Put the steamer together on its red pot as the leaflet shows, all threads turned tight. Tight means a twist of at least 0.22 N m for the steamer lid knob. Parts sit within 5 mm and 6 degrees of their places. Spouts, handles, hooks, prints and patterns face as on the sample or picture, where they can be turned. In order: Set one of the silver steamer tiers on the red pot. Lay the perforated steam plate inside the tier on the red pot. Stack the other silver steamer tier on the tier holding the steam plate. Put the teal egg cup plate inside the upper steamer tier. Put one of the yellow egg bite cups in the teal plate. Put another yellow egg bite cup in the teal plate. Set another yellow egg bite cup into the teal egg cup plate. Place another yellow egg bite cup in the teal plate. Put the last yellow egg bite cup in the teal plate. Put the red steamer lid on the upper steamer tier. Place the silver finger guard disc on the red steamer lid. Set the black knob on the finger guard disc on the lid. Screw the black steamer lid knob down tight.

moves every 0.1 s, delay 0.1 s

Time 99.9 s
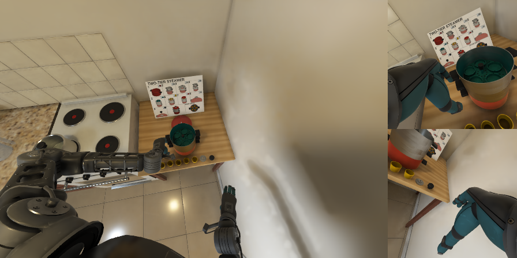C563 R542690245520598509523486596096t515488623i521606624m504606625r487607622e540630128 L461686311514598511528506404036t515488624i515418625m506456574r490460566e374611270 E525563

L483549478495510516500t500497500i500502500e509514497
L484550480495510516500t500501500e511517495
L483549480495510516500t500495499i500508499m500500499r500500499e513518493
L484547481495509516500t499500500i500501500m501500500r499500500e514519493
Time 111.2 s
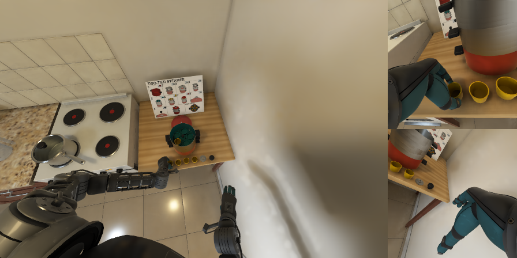C563 R542690245520598509523486596096t515488623i521606624m504606625r487607622e540630128 L460728298522597513551500414023t515480624i515429626m506456574r490460566e387632255 E525563

Lt500493499i500507498m500500497r500500497
L500498500
L501494501t501492499i501507499m500500497r500500497
L501486502500501500500m500500497r500500497
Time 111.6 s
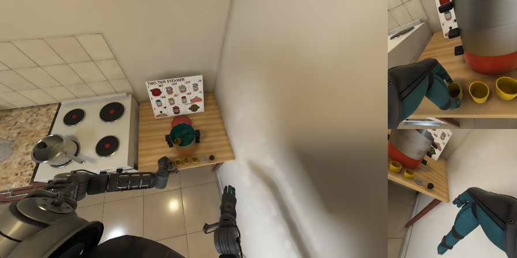C563 R542690245520598509523486596096t515488623i521606624m504606625r487607622e540630128 L460727298522597513551500414022t515479624i515430625m506456571r490460563e387632256 E525563

L502475504500502500500m500500497
L503464506500503500500m500500497r500500497e486485511
L506455507500504500500e485482514
L507450509500505500500m500500497r500499498e485480515
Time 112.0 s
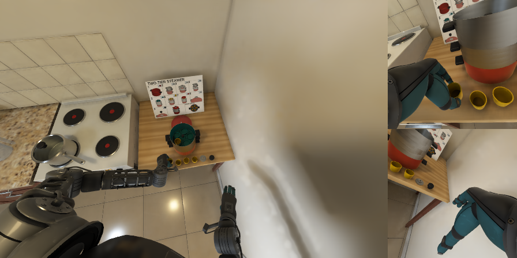C563 R542690245520598509523486596096t515488623i521606624m504606625r487607622e540630128 L461715300523597512548500412021t515479624i515430625m506456567r490460559e383628258 E525563

L507448509500505500500e486479514
L507447510500505500500e488479514
L507447510500505500500m500499499r499499499e489480514
L509450511500505500500e493483514
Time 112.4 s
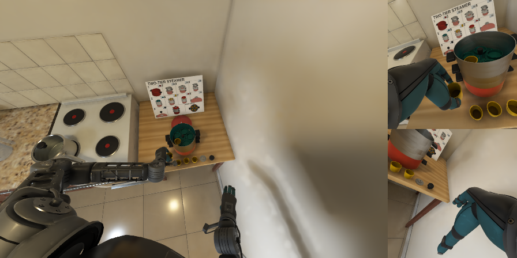C563 R542690245520598509523486596096t515488623i521606624m504606625r487607622e540630128 L464693304524597511542500409022t515479624i515430625m506456565r490459558e377620264 E525563

L512454513500505500500
L519463517500505500500
L527476522500505500500
L535487527500505500500
